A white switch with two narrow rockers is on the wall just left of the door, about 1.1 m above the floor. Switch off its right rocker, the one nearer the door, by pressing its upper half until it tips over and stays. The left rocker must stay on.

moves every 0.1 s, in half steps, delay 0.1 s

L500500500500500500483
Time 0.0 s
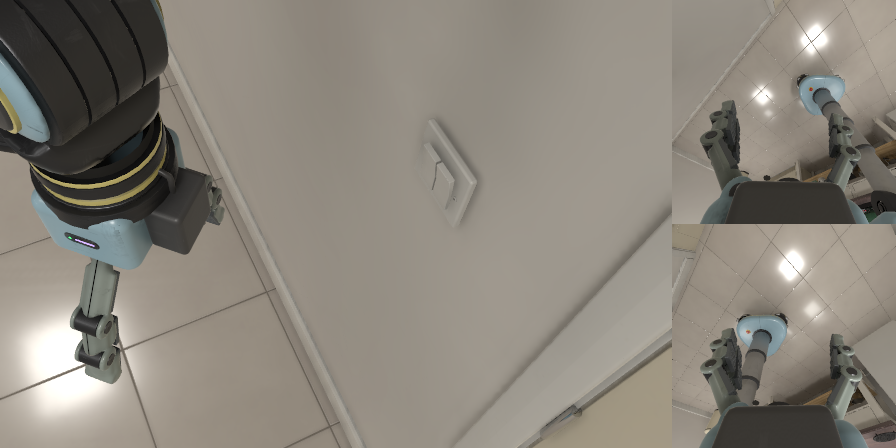C560 R449653131500600499467500406104e378622156 L477606299501600500467500406104e423503336

L502502504500498497500
L508504512499494492465
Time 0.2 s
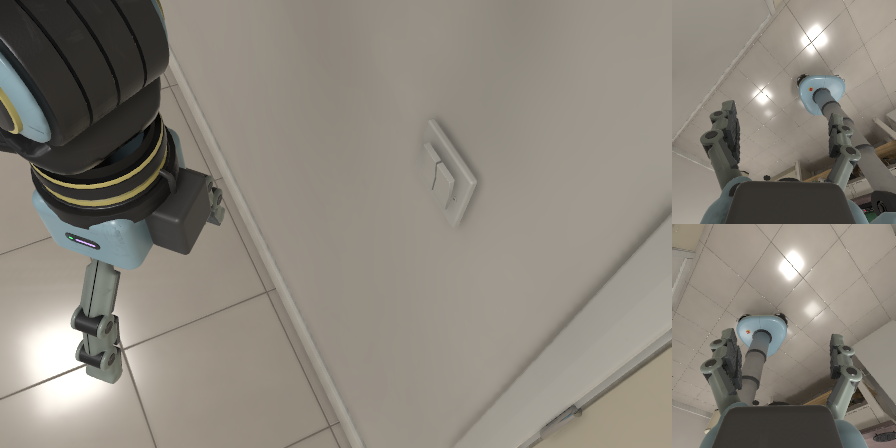C560 R449653131500600499467500406104e378622156 L477606299501600500467501406101e423503336

R499498502 L518510523499490483500
L528516532499486476468
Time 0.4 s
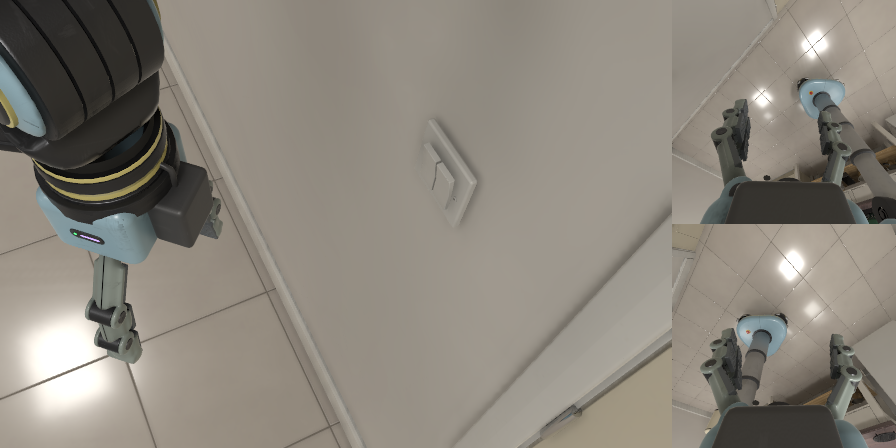C560 R449653131500600500467500406104e378622156 L479607302507600500471502404070e421507341

L534520537499482470500
L536522538499480467477
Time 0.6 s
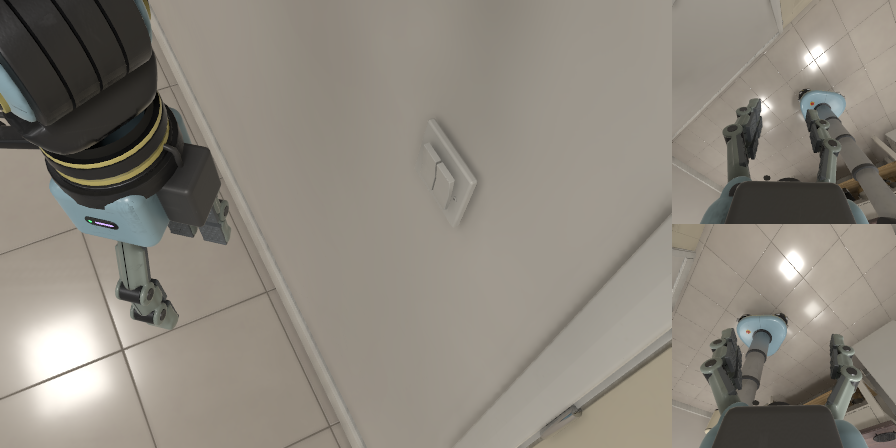C560 R449653131500600500467500406104e378622156 L482609305515599500475504403052e420510344

L537520537500478466500
L540520536501478467471
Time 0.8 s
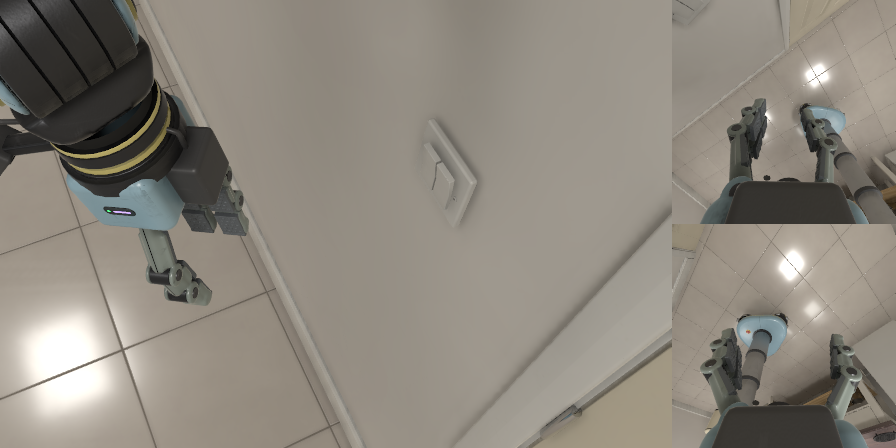C560 R449653131500600500467500406104e378622156 L486611309527596501483505402040e416519353

L538520535501478467500
L538520535501478467473
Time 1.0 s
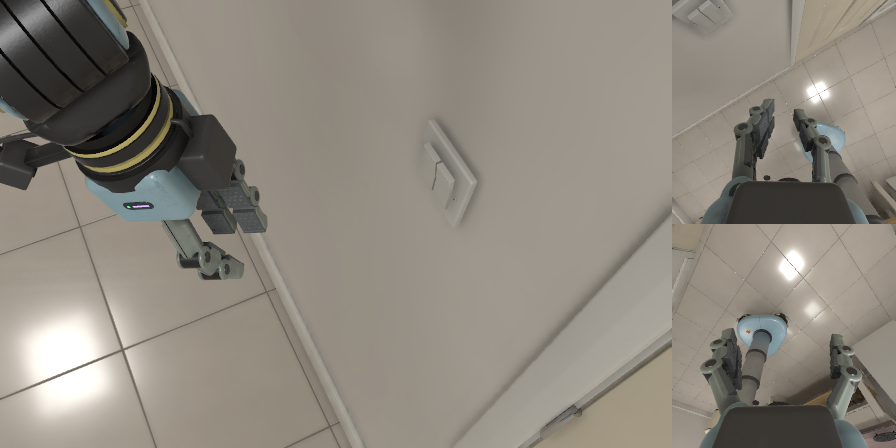C560 R449653131500600500467500406104e378622156 L490613313537593504492507401020e413529358

L538522535501478467500e470628530
L539522538503478469500e474612515
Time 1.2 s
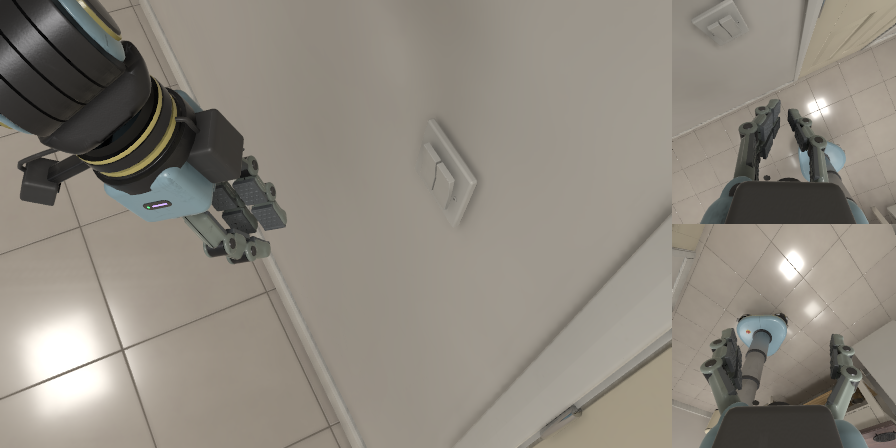C560 R449653131500600500467500406104e378622156 L495616317550586508503507400000e408548364

L538520535503478469500e475616505
L538520532503478469500
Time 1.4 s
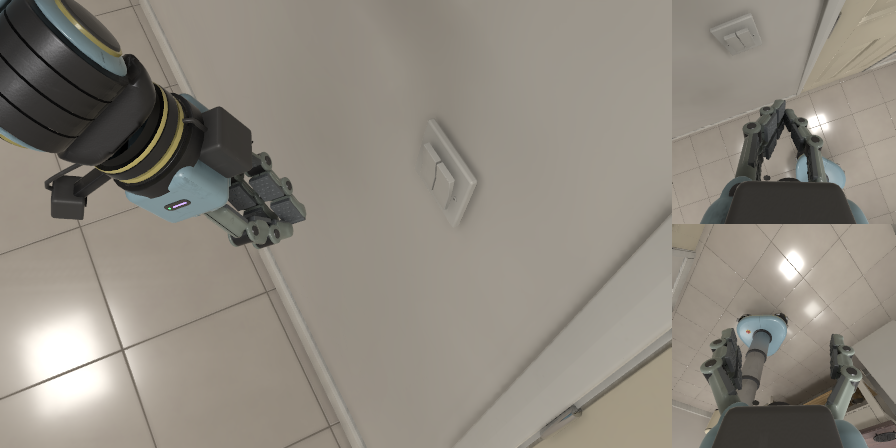C560 R449653131500600499467500406104e378622156 L498618320557582512509508401000e407554365

R498500499 L537520534503476469500
L537520534504476467500
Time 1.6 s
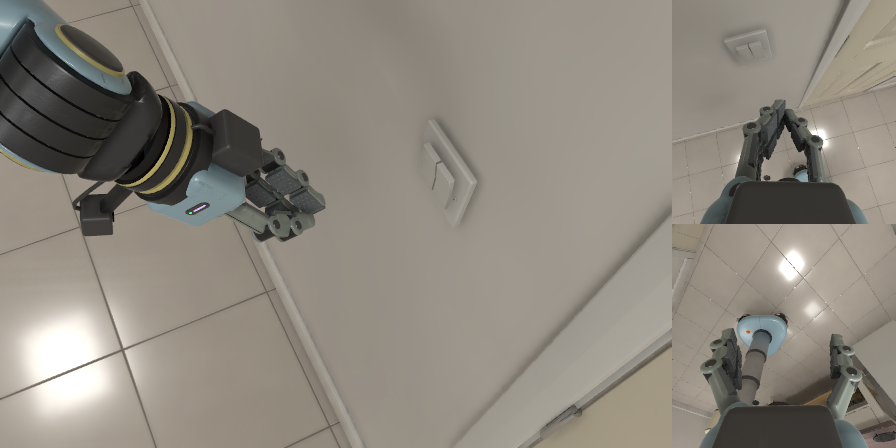C560 R449653131500600499467500406104e378622156 L502620324564575517518506402000e405567364

L535520532506476468500
L535520532505476470500
